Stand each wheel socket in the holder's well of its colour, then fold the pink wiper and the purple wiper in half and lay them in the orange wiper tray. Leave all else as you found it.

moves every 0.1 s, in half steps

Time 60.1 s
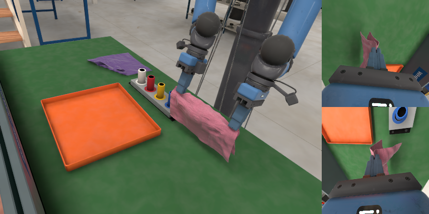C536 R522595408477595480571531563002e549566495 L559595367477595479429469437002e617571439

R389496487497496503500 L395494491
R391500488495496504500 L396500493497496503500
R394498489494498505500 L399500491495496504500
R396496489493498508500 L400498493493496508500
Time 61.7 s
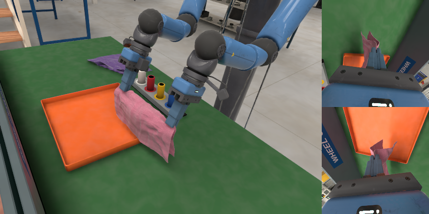C536 R477595403469590470565543563002e531560490 L516594363469590470435457437002e594560431

B506491492
B513482482
B519473473
B523466466
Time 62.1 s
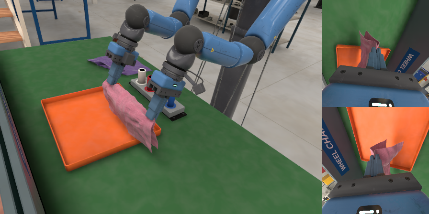C536 R461594413466590472568544559002e521560495 L497594370466590473432456441002e582560432

B525463464
B523466466
L503496501498500501500 B519472471
B514480478
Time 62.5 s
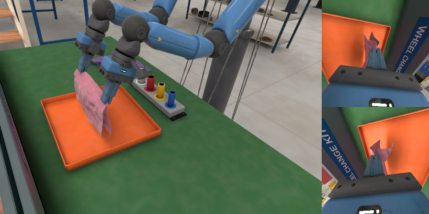C536 R431595432465590475574543551002e501560507 L463595386465590475426457449002e555560439

B507490489
hold
hold
hold
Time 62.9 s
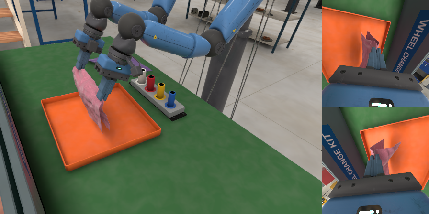C536 R431594433464590476574543551002e498560509 L462594387464590476426456449002e550560440

hold
hold
hold
hold
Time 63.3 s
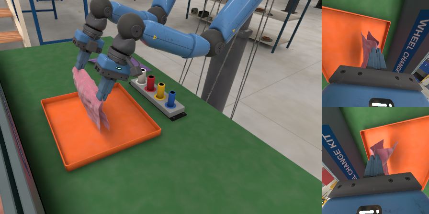C536 R430595433464590476575543551002e498560509 L461594387464590476425456450002e550560440

hold
hold
hold
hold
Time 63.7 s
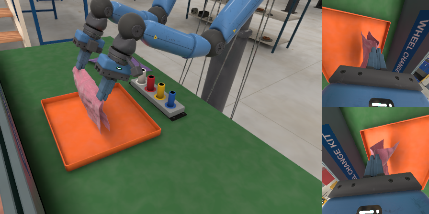C536 R431594433464590476574543551002e498560509 L462594387464590476426456449002e550560440

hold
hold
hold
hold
